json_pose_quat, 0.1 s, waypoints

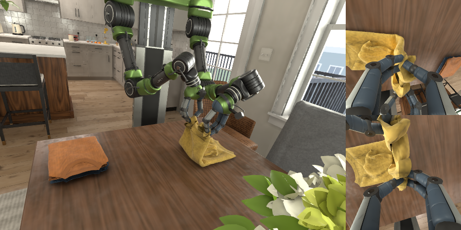R 522 78 161, 26 -9 -96, 11 -99 12, 0, tips 0 -7 141, 12 10 145, -12 10 145. L 626 113 162, -6 -30 -95, 28 -92 27, 0, tips 0 6 141, 12 -7 144, -12 -7 144. Base. Camera 1158 -210 465, -87 28 -39, 26 96 12
{"right": {"position": [0.522, 0.078, 0.161], "rotation": [0.053, 0.988, 0.063, 0.128], "gripper": 0.000, "thumb": [0.000, -0.007, 0.141], "index": [0.012, 0.010, 0.145], "middle": [-0.012, 0.010, 0.145]}, "left": {"position": [0.626, 0.113, 0.162], "rotation": [0.145, 0.979, 0.135, -0.050], "gripper": 0.000, "thumb": [0.000, 0.006, 0.141], "index": [0.012, -0.007, 0.144], "middle": [-0.012, -0.007, 0.144]}, "base": [0.000, 0.000, 0.000]}

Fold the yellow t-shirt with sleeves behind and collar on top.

{"right": {"position": [0.513, 0.112, 0.137], "rotation": [0.077, 0.985, 0.074, 0.136], "thumb": [0.000, 0.015, 0.128], "index": [0.012, -0.009, 0.135], "middle": [-0.012, -0.011, 0.135]}, "left": {"position": [0.617, 0.147, 0.138], "rotation": [0.192, 0.972, 0.131, -0.042], "thumb": [0.000, -0.015, 0.127], "index": [0.012, 0.012, 0.134], "middle": [-0.012, 0.010, 0.135]}}
